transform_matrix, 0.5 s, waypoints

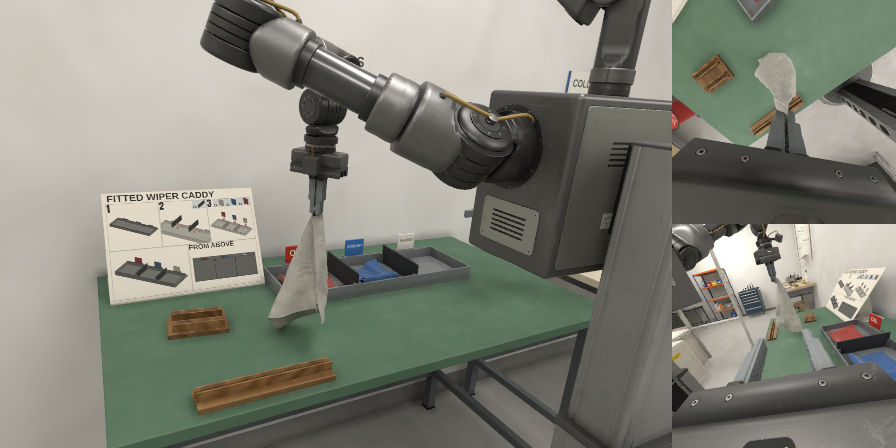R 447 -131 271, -5 100 -3, 100 5 0, 50. L 391 365 336, 3 0 -100, -75 -66 -2, 2. Base. Camera -481 738 583, 86 -42 -28, -42 -91 6
right matrix: -0.001 0.999 -0.047 0.447 0.034 0.047 0.998 -0.131 0.999 0.000 -0.034 0.271; gripper: 0.050
left matrix: 0.657 -0.753 0.026 0.391 -0.753 -0.658 0.000 0.365 0.017 -0.020 -1.000 0.336; gripper: 0.002
base: 0.000 0.000 0.000

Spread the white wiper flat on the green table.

right matrix: 0.001 0.999 -0.047 0.447 0.035 0.046 0.998 -0.131 0.999 -0.003 -0.035 0.271
left matrix: 0.418 -0.909 -0.002 0.410 -0.909 -0.418 0.000 0.249 0.000 0.002 -1.000 0.414; gripper: 0.000
